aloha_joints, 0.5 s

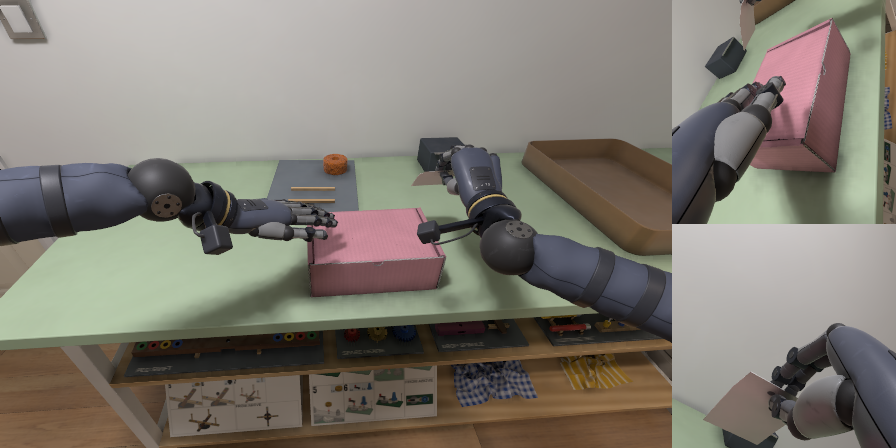R joints 69 56 -74 112 -19 -54 92, 677 -234 982, 87 0 -48, 48 0 87, 0, tips 15 42 123, 24 53 124, 6 53 124, -10 43 56, -22 41 51. L joints 111 43 -111 107 98 -32 8, 541 59 899, 9 -16 -98, -56 81 -18, 30, tips 55 -104 74, 27 -143 97, 4 -153 102, -18 -145 97, -40 -123 85. Torso joints 540. Base. Head -3 36. Camera 137 -5 1267, 80 -4 -59, -5 -100 0
[1.933, 0.758, -1.938, 1.874, 1.702, -0.564, 0.134, 0.31, 0.055, -0.104, 0.074, 0.027, -0.143, 0.097, 0.004, -0.153, 0.102, -0.018, -0.145, 0.097, -0.040, -0.123, 0.085, 1.200, 0.981, -1.286, 1.958, -0.335, -0.941, 1.613, 0.00, 0.015, 0.042, 0.123, 0.024, 0.053, 0.124, 0.006, 0.053, 0.124, -0.010, 0.043, 0.056, -0.022, 0.041, 0.051, 0.540, 0.000, 0.000, 0.000, -0.049, 0.636]

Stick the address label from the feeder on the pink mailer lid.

[1.722, 0.667, -1.715, 1.500, 2.117, -0.837, -0.623, 0.31, 0.055, -0.104, 0.075, 0.027, -0.143, 0.097, 0.004, -0.153, 0.102, -0.018, -0.145, 0.098, -0.040, -0.123, 0.085, 1.121, 0.781, -1.350, 2.139, -0.555, -1.274, 1.559, 0.00, 0.014, 0.050, 0.120, 0.022, 0.049, 0.122, 0.005, 0.049, 0.122, -0.010, 0.043, 0.055, -0.021, 0.040, 0.052, 0.541, 0.000, 0.000, 0.000, -0.049, 0.636]
